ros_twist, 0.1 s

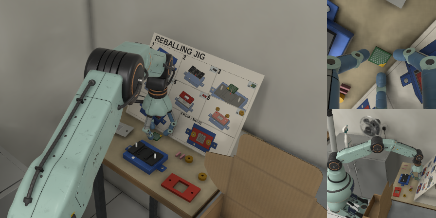R 641 19 824, 0 0 -100, 96 -29 0, 44, tips 0 -30 147, 26 15 147, -26 15 146. Camera -254 -265 1608, 77 23 -59, 31 -95 4

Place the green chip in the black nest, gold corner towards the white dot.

twist: {linear: {x: 0.001, y: -0.002, z: -0.020}, angular: {x: 0.00, y: 0.00, z: 0.00}}
gripper: {position: 0.045}
thumb: {thumb_x: 0.000, thumb_y: 0.000, thumb_z: 0.000}
index: {index_x: 0.000, index_y: 0.000, index_z: 0.000}
middle: {middle_x: 0.000, middle_y: 0.000, middle_z: 0.000}
